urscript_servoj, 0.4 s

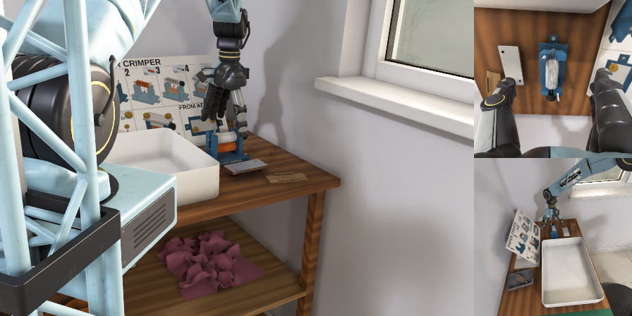R joints -3 50 4 78 -4 53 -44, 858 70 120, 0 0 -100, 62 78 0, 149, tips 0 -86 178, 30 90 180, 0 86 180, -30 92 178. Torso joints 474. Camera -387 -409 522, 88 31 -36, 35 -94 4
servoj([-0.0477, 0.8711, 0.0663, 1.3537, -0.0645, 0.9214, -0.7706])
rq_move(6)
set_thumb([0.000, -0.086, 0.178])
set_index([0.030, 0.090, 0.180])
set_middle([0.000, 0.086, 0.180])
set_ring([-0.030, 0.092, 0.178])
set_torso([0.474])

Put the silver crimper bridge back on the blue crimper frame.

servoj([-0.0449, 0.8635, 0.0670, 1.3590, -0.0642, 0.9232, -0.7728])
rq_move(0)
set_thumb([0.000, -0.088, 0.175])
set_index([0.030, 0.087, 0.178])
set_middle([0.000, 0.087, 0.178])
set_ring([-0.030, 0.086, 0.178])
